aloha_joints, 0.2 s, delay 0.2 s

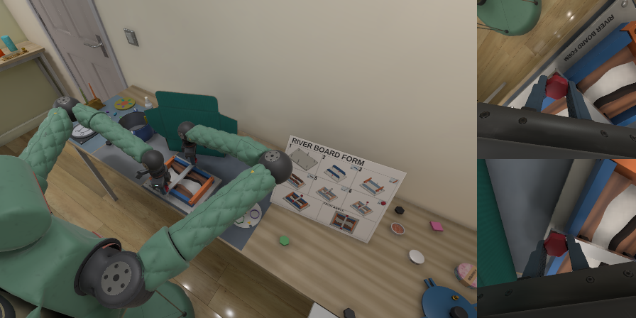R joints 102 34 -109 111 -85 75 -40, 708 -62 88, 0 1 -100, -91 -40 0, 32. L joints 96 29 -100 132 -92 81 34, 497 -20 87, 0 0 -100, 93 36 0, 32. Torso joints 658. Base. Camera 22 -593 1039, 61 25 -75, 36 -93 -1
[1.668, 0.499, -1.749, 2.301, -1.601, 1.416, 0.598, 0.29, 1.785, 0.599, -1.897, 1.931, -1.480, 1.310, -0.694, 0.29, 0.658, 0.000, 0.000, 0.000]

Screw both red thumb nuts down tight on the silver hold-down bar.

[1.677, 0.499, -1.755, 2.302, -1.598, 1.411, -0.309, 0.00, 1.810, 0.594, -1.927, 1.932, -1.470, 1.300, 0.195, 0.00, 0.657, 0.000, 0.000, 0.000]
